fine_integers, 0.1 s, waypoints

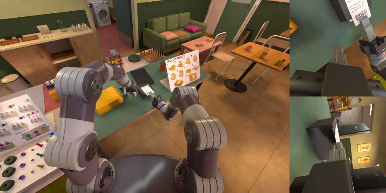R 584 -48 71, 86 51 -5, 5 3 100, 0. L 511 70 149, 20 -30 -93, -17 -95 27, 0. Base. Head 0 49. Camera 21 0 686, 66 0 -75, 0 -100 0
58410,-4775,7140,9376,16406,15560,10,51060,6972,14923,28234,-1997,3298,0,0,0,0,4,8495

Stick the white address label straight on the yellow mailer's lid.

58418,-4759,7209,9373,16400,15564,31,51025,7014,14938,28195,-2054,3346,93,-40,-11,-5,-60,8495
